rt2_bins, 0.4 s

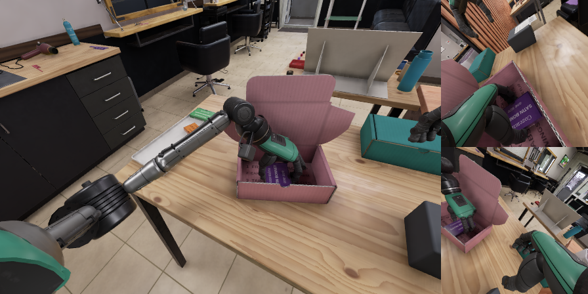R 527 -217 174, -7 16 -98, 90 43 0, 62, tips 15 8 124, 21 85 125, 4 86 125, -13 86 121, -27 88 109. L 512 35 20, 0 -1 -100, -27 96 -1, 60, tips 16 -8 124, 24 -83 126, 6 -83 125, -10 -43 56, -22 -42 51. Base. Head 22 33. Camera 160 33 435, 67 31 -67, 37 -93 -7

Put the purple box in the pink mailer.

0 128 128 128 128 128 128 89 128 128 128 128 128 128 128 128 128 128 128 128 128 128 128 128 128 127 128 128 128 72 128 142 129 129 118 128 128 119 129 128 128 128 128 128 128 128 128 128 128 128
